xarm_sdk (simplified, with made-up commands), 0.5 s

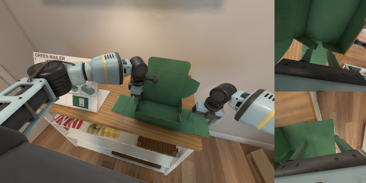R 541 -224 19, 0 5 -100, -2 -100 -5, 92. L 549 124 82, 1 1 -100, -100 -7 -1, 45. Base. Head 15 44. Camera 157 20 532, 70 19 -69, 26 -97 0
right.set_servo_cartesian([541.2, -224.2, 19.0, -177.1, 0.2, -1.2])
right.set_gripper_position(709)
left.set_servo_cartesian([548.9, 123.8, 81.5, -179.6, 0.4, -86.2])
left.set_gripper_position(344)
base.move(0.0, 0.0, 0.0)
head.move(15.0, 44.1)

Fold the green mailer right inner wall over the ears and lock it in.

right.set_servo_cartesian([543.9, -200.6, 70.0, -176.3, 0.2, -0.9])
right.set_gripper_position(701)
left.set_servo_cartesian([547.7, 124.5, 69.4, -180.4, 0.6, -86.4])
left.set_gripper_position(354)
base.move(0.0, 0.1, 0.0)
